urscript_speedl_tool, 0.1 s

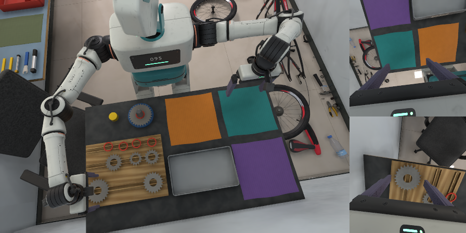R -369 894 -42, 0 100 0, -16 0 99, 116. L 267 721 349, 0 100 0, -99 0 -15, 128. Base. Camera 939, -2 95 32, 100 3 0

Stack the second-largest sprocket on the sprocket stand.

speedl(in_tool([0.000, 0.000, 0.000, 0.00, 0.00, 0.00]), a=5) # right
rq_move(24) # right
speedl(in_tool([0.000, 0.000, 0.000, 0.00, 0.00, 0.00]), a=5) # left
rq_move(0) # left
set_base([0.000, 0.000, 0.00])
